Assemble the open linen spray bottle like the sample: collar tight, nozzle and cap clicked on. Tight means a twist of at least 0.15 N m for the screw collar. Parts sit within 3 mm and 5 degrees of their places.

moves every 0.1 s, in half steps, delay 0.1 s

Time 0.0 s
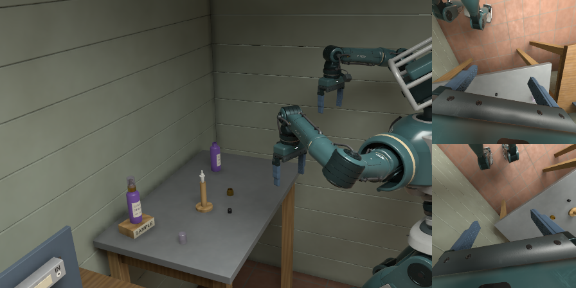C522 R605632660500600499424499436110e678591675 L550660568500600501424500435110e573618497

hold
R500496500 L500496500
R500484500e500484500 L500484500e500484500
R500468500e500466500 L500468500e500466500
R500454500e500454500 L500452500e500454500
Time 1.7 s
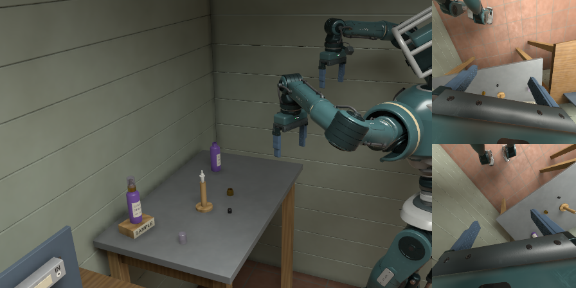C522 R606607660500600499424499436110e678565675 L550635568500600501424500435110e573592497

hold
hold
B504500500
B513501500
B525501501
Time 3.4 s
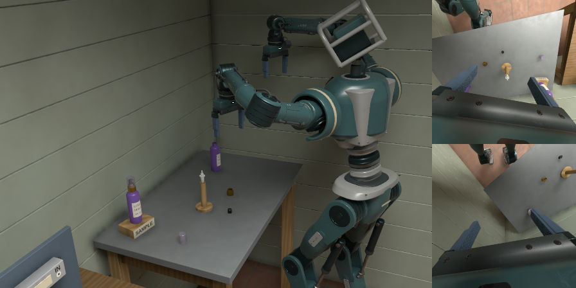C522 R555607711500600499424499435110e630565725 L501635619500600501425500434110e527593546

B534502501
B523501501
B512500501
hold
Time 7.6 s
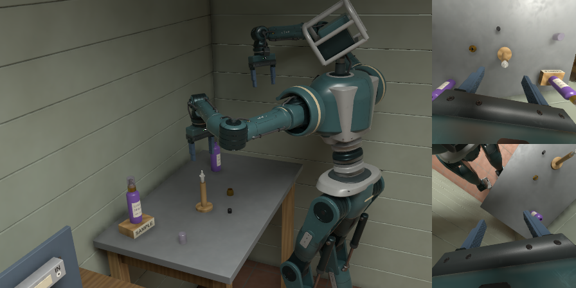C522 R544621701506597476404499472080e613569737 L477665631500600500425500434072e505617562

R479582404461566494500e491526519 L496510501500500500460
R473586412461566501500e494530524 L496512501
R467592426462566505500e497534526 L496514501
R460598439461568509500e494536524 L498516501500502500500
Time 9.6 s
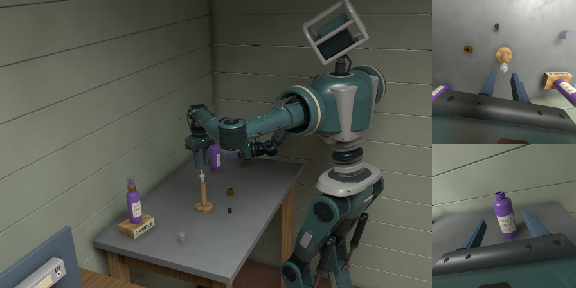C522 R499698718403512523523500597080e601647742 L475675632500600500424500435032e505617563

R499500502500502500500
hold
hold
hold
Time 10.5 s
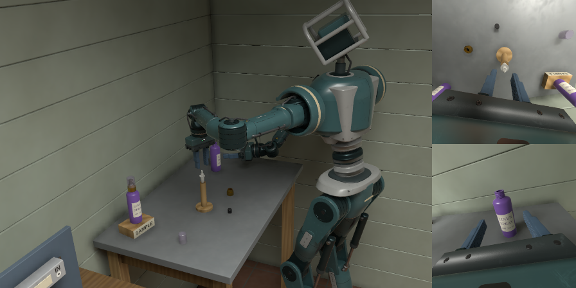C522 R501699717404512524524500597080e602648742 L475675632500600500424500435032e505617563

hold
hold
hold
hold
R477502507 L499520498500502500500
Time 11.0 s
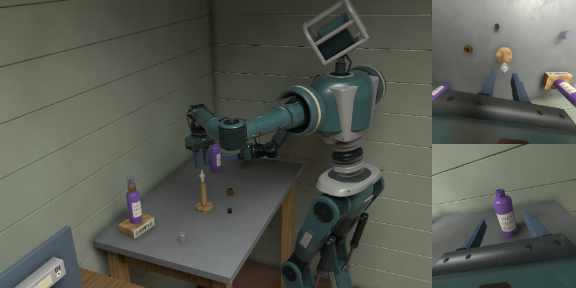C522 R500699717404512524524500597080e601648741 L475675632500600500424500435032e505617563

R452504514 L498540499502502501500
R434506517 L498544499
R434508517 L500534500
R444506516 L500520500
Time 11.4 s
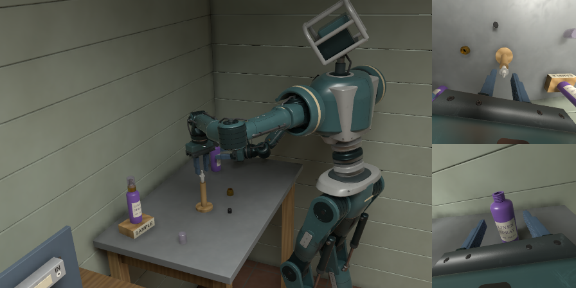C522 R488701720404512524524500597080e596650734 L475683631499600501423500436032e505617563

R460504512500500500488 L500510500
R474502505
R488502501
R497500503 L500500500
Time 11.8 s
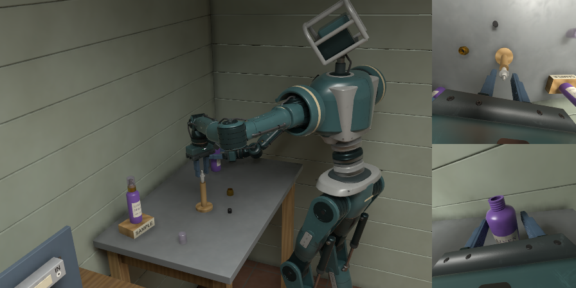C522 R482701721404512524524500597068e593651730 L475684631499600501423500436032e505617563

hold
R500500500500500500472 L500500500500500500476
hold
R500500500
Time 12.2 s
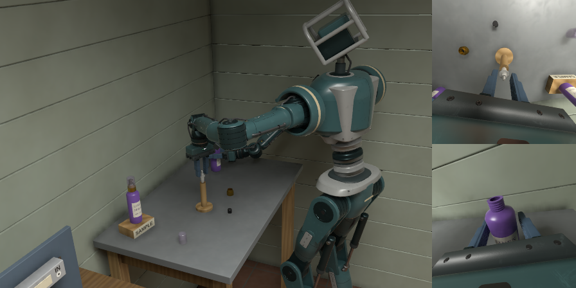C522 R482702722404512524524500597050e593651730 L475684631499600501423500436019e505617563

hold
hold
hold
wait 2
L500472500
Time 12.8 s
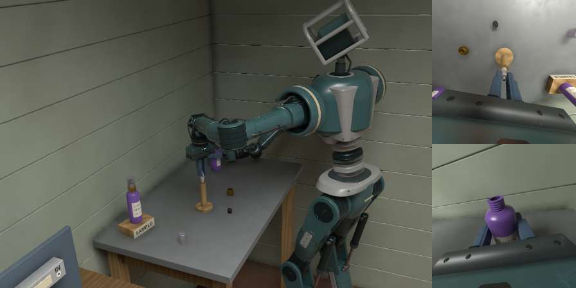C522 R482701722404512524524500597046e593651730 L475684631499600501423500436011e505617563

L500442500
L500414500
L500402500
L500398500
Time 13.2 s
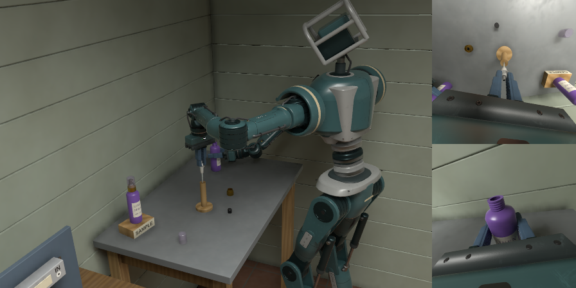C522 R482701722404512524524500597046e593651730 L475668631499600501423500436011e505617562

L502402506498500501500
L507412538
L511426574e448494573
Re499498498 L515446604e440486594
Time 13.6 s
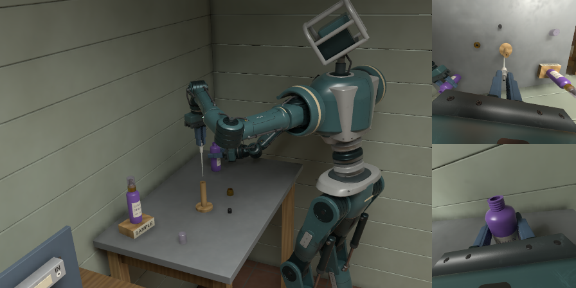C522 R482701722404512524524500597046e593651730 L477649639499600501423500436011e499616570

L517464618e445482605
L519474624e451484614
L519482626e462482615
L519486626
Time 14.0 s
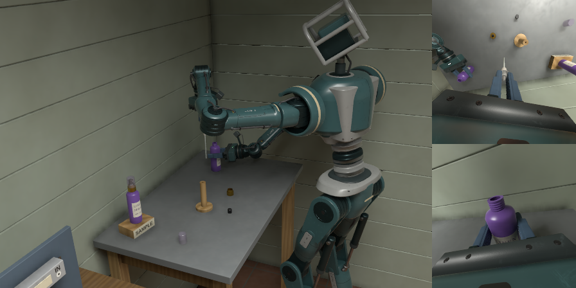C522 R482702722404512524524500597046e593651730 L480643661500600500423500436011e490613588

L519492626
L522496627e492484619
L520500627e504472615
L519502626e513472613
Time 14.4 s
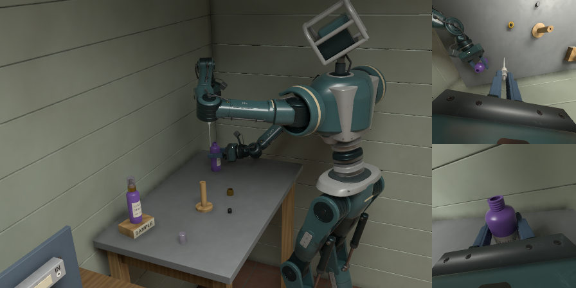C522 R482702722404512524524500597046e593651730 L485642691500600500423500436011e487608619

L519508624
L516516616
L514524600502500501500
L508530564
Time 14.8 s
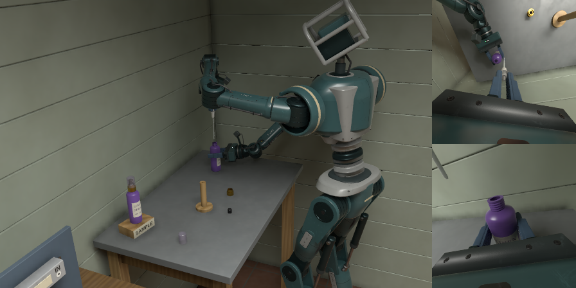C522 R482702722404512524524500597046e593651730 L488644713500600500424500436011e491606637

L502532530
L498522509
hold
hold
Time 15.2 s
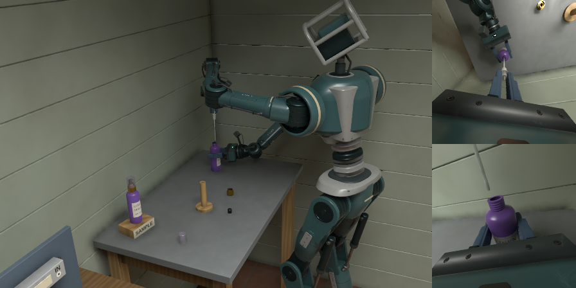C522 R482701722404512524524500597046e593651730 L489649719500600501424500436011e493608645

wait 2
L497504503
L494512508
L495530505
L499548502
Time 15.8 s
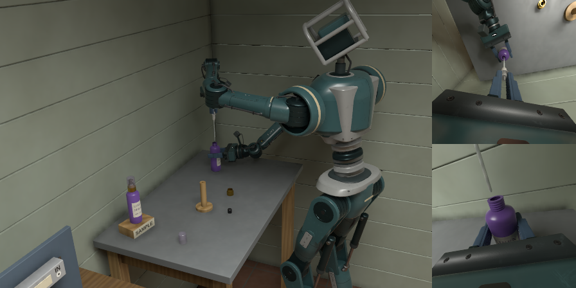C522 R482701722404512524524500597046e593651730 L488651720500600501424500435011e493610646

L500570500502500499500
L500584500e494534493
L500586500e495536495
L501578502e499532496
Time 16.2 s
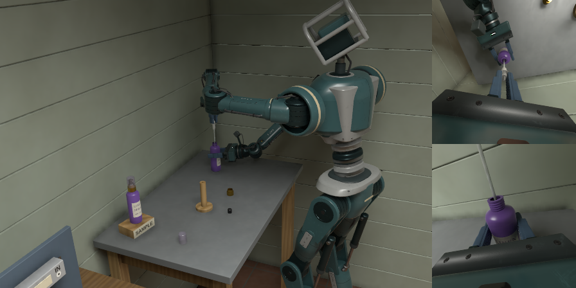C522 R482701722404512524524500597046e593651730 L488666720500600501424501435011e492617645

L501564502
L500548500
L502540499
L500536500
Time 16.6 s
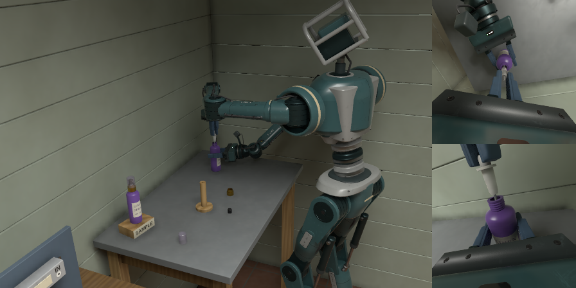C522 R482702722404512524524500597046e593651730 L488678720500600501424501435011e493621645

L500534500
L501528502
L502516501
hold
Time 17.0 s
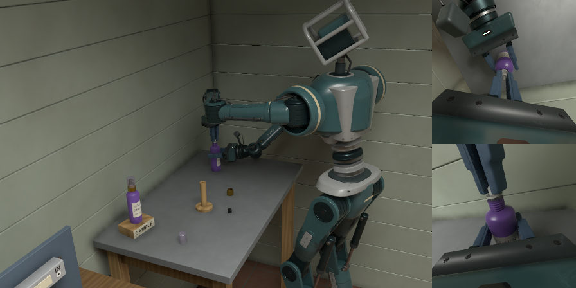C522 R482702722404512524524500597046e593651730 L488685721500600501424501435011e493625645

L500502500
hold
L500502500500500500511
hold
hold
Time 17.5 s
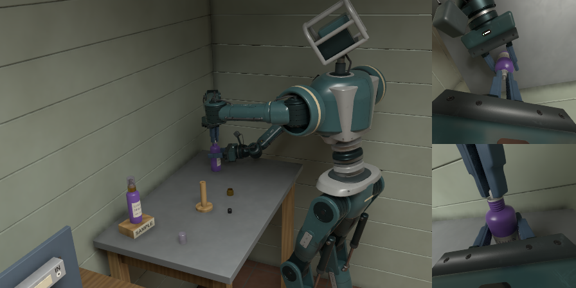C522 R482702722404512524524500597046e593651730 L488685721499600501424500435013e493625645

hold
L500494500500500500524
R500500500 L500472500
L500450494
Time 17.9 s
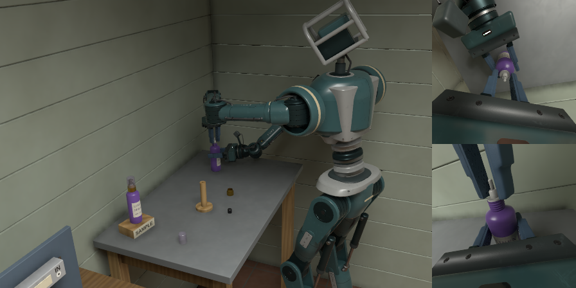C522 R482701722404512524524500597046e593651730 L488685721499600501424500436035e493624645

L507452467
L514470434e474482432
L521500405e471496406
L525528389e476510393
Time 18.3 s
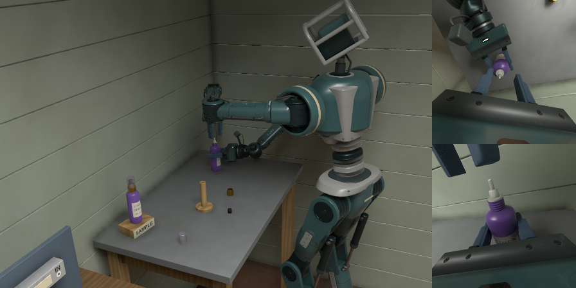C522 R482701722404512524524500597046e593651730 L490677714499600502424500436046e490621638

L525548385e483518390
L526556387498500499500e492514398
L527562390
L526564395
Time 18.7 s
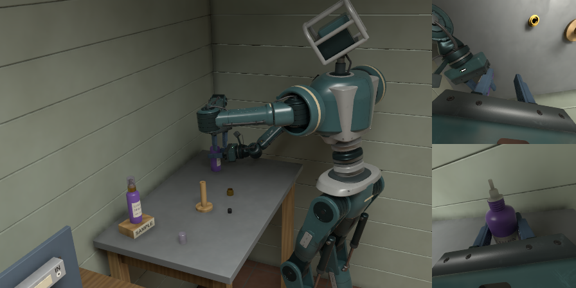C522 R482702722404512524524500597046e593651730 L495686688499600501424500436046e486624611

L525570397499500498500
L521572400
L520572411
L518570426
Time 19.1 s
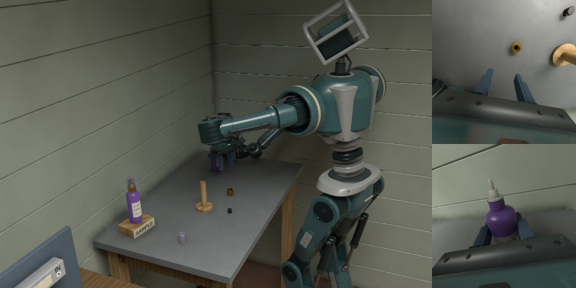C522 R482701722404512524524500597046e593651730 L500701667499600501424500436046e489628592

L512560453
L504544478
L500524494
hold
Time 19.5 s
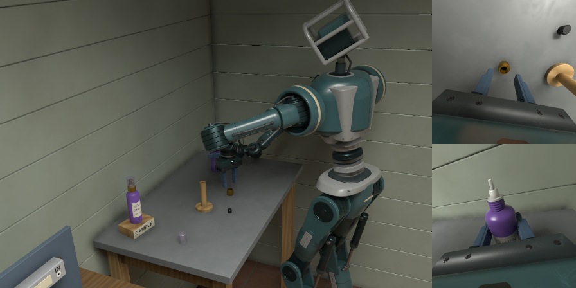C522 R482701722404512524524500597046e593651730 L502712658499600501423500436046e491630589

hold
hold
hold
L500520500
L502538499
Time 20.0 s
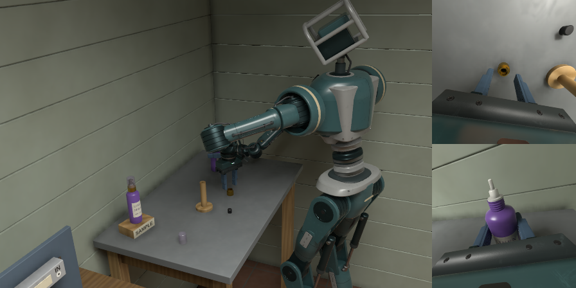C522 R482701722404512524524500597046e593651730 L502713658499600501423500436046e491630589

L502542499
L502534499
L500522500
L500510500
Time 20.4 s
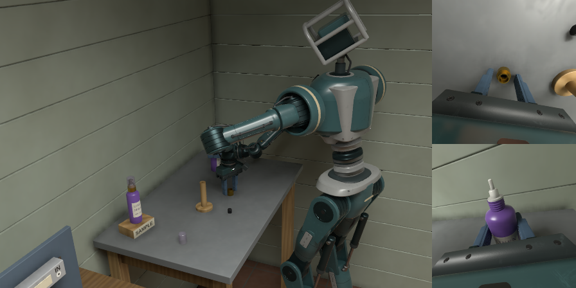C522 R482701722404512524524500597046e593651730 L502721658499600501423500436046e491633591

hold
hold
L500500500500500500473
hold
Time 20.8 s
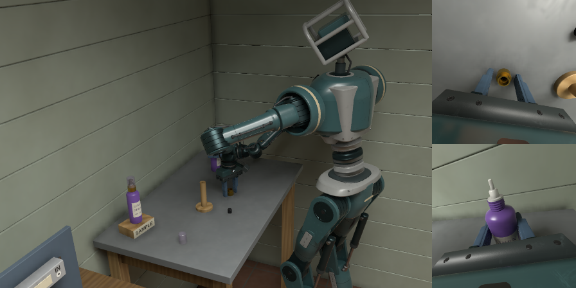C522 R482701722404512524524500597046e593651730 L502722658499600501423500436041e491633591

hold
hold
hold
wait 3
L498476509500486500500e497488503
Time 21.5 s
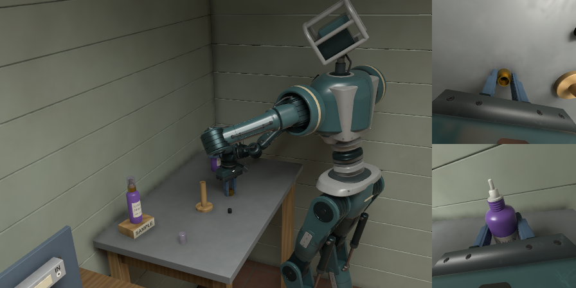C522 R482701722404512524524500597046e593651730 L502722658499600501423500436029e491633591

L496450522501470502500e493480506
L488428547503448503500
L482420569504430505500
L479416585502418506500
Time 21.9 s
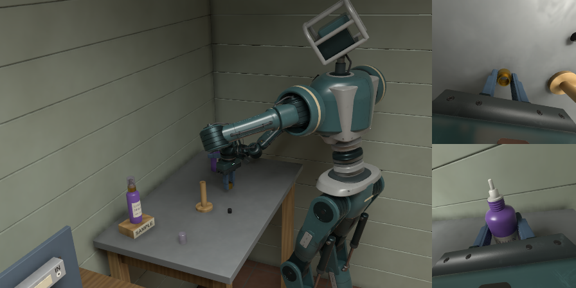C522 R482701721404512524524500597046e593651730 L501710665497600502444500417029e489630595

L478418590502416506500
L476422592502416508500
L477426594500416508500e492482596
L477428596498416509500e498480602
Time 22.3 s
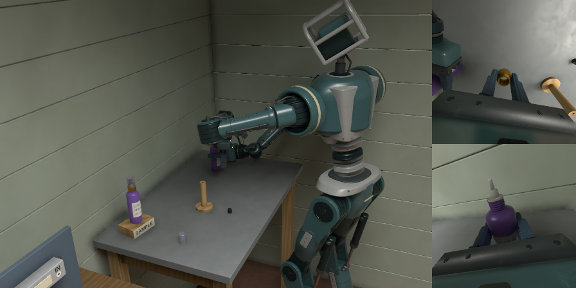C522 R482701722404512524524500597046e593651730 L496693684492600500501500400029e487628613

L476430598498416509500e507476610
L477434600498416507500
L477440602498416507500
L479456600498422507500
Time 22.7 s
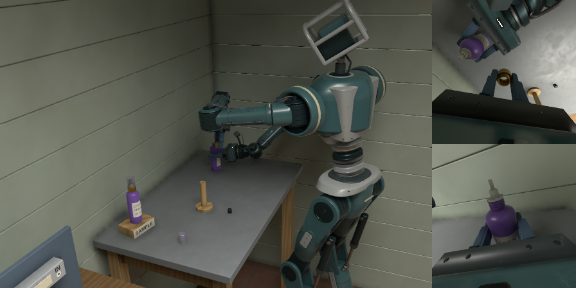C522 R482702722404512524524500597046e593651730 L491679704490599492558499419029e490624637

L480476589498430507500
L485508563497448505500
L491536534499466502500
L495548510501484502500
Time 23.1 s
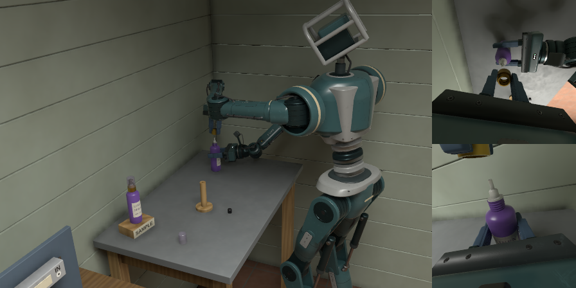C522 R482701722404512524524500597046e593651730 L489675720492599486587499450029e497623652

L496542501
L500524500
L500508500500500500500
hold
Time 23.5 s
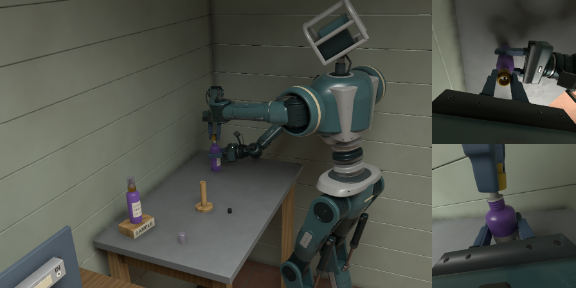C522 R482701722404512524524500597046e593651730 L488683721493599485590500456029e498627654

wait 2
L501500498498500501500
L503502495496500501500
L501504496
L499508498e501496502
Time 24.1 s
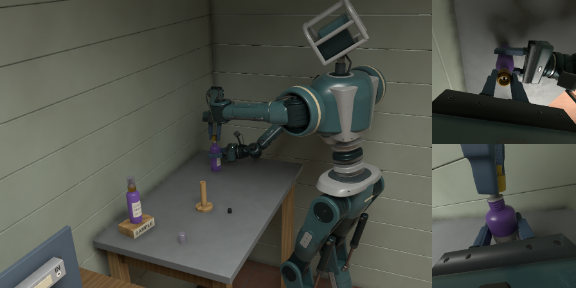C522 R482701722404512524524500597046e593651730 L488683720492598484590500457029e498627655

L500508500497500503500
L501506502493500504500
L502506501
L501506502
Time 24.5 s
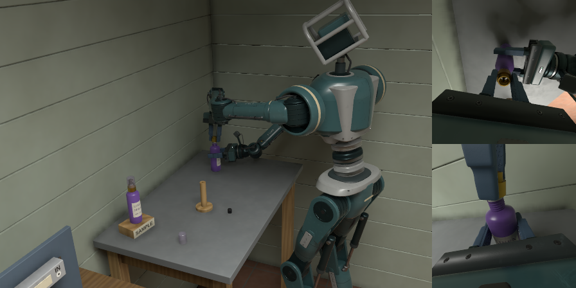C522 R482702722404512524524500597046e593651729 L488685720491598481590500457029e499626656

L500506500
L499504498
L499502496502500499500
L499502496506500498500
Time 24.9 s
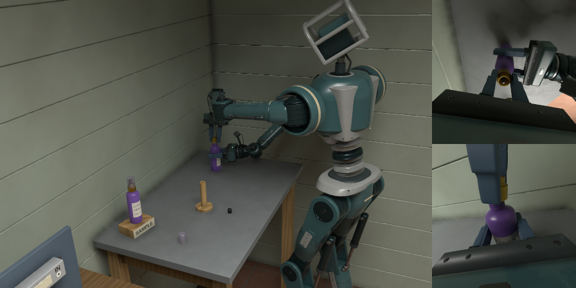C522 R482702722404512524524500597046e593651729 L488686720491598480590500457029e499627656

L499502496513500494500
L499502498518500491500
L499502498518500491500
L500504500516500491500
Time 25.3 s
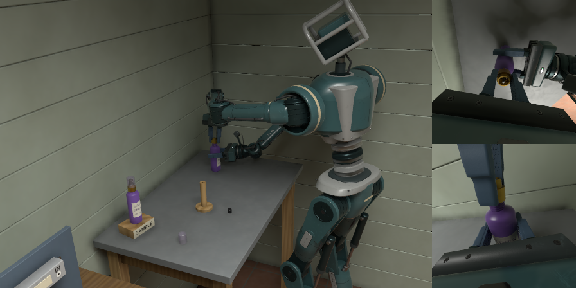C522 R482702721404512524524500597047e593651729 L488686720495599490590500457029e496628650

L500502500514500492500
L501500502511500495500
hold
L502500501
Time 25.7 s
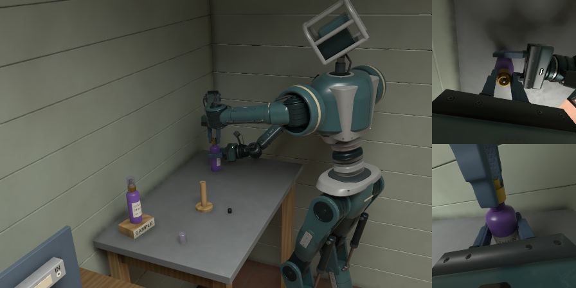C522 R482701722404513524524500597046e593651730 L488687720499600499590500457029e494629646

L502500501501500498500
hold
hold
L500502500
L500502500501508498500
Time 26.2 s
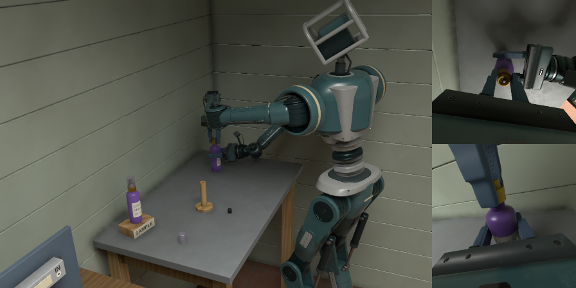C522 R482702722404513524524500597046e593651730 L488687720499600499590500457028e494629646

L500504500499550498500
L502504499500596500500e498494499
L501504498500618500500
L501504498499624498500
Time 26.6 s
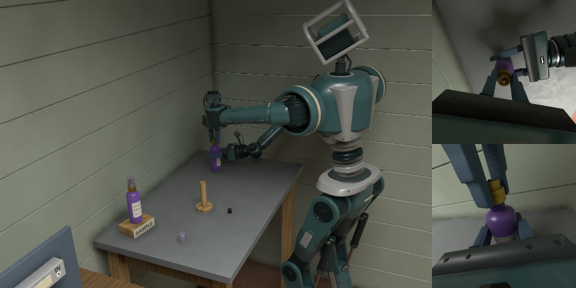C522 R482702722404513524524500597046e593651730 L488687720499600500562501422028e494629645

L499504498499626498500
L499504498499626498500e498492499
L499504498499624498500
L499504498500624500500
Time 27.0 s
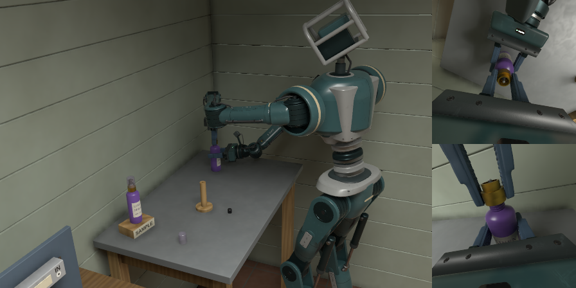C522 R482702722404513524524500597046e593651730 L488687720499600501477501403028e493628645

L499504498500624500500
L499504498498624501500e500496500
L500504500498624501500
L500504500500626500500
